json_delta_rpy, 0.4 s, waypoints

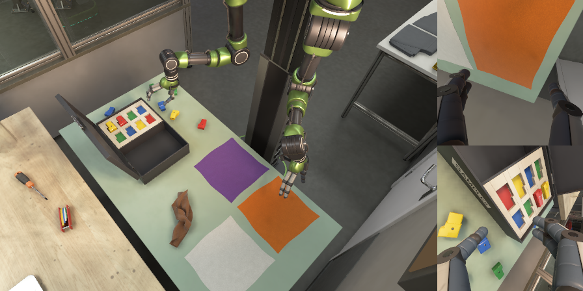R 430 -338 992, 61 -21 -77, 67 -38 63, 75, tips 0 -47 145, 12 46 147, -12 46 147. L 281 427 980, 33 34 -88, -94 6 -33, 126, tips 0 75 145, 12 -74 147, -12 -74 147. Base. Camera 898 581 2084, -39 -39 -83, -74 67 3

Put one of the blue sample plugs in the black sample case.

{"right": {"position": {"x": -21.1, "y": -22.7, "z": -4.8}, "rotation": {"roll": 15.5, "pitch": -0.4, "yaw": -23.7}, "thumb": {"thumb_x": 0.0, "thumb_y": -0.3, "thumb_z": 0.0}, "index": {"index_x": 0.0, "index_y": 0.4, "index_z": 0.0}, "middle": {"middle_x": 0.0, "middle_y": 0.4, "middle_z": 0.0}}, "left": {"position": {"x": -0.1, "y": 0.0, "z": 0.0}}, "base": {"forward": -0.1, "left": 0.2, "turn_left": 0.0}}
